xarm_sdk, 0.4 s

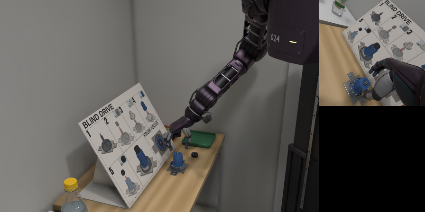R 239 -346 87, 0 0 -100, 93 -36 0, 43, tips 12 11 105, 20 66 105, 5 67 105, -8 35 50, -18 33 46. Base. Camera 728 666 674, -36 -86 -36, -92 39 -2
arm.set_servo_cartesian([239.1, -346.1, 86.8, 180.0, -0.2, 68.8])
arm.set_gripper_position(449)
arm.move_thumb(12.4, 11.5, 104.5)
arm.move_index(20.3, 66.3, 105.0)
arm.move_middle(4.8, 67.1, 104.7)
arm.move_ring(-8.1, 34.7, 50.5)
arm.move_little(-18.0, 33.0, 45.6)
base.move(0.0, 0.0, 0.0)

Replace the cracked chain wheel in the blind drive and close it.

arm.set_servo_cartesian([177.6, -377.7, 69.6, 179.9, 0.0, 62.7])
arm.move_thumb(12.6, 10.8, 104.6)
arm.move_index(20.3, 66.6, 104.9)
arm.move_middle(4.8, 67.9, 104.7)
arm.move_ring(-8.1, 33.1, 54.0)
arm.move_little(-18.2, 34.0, 49.2)
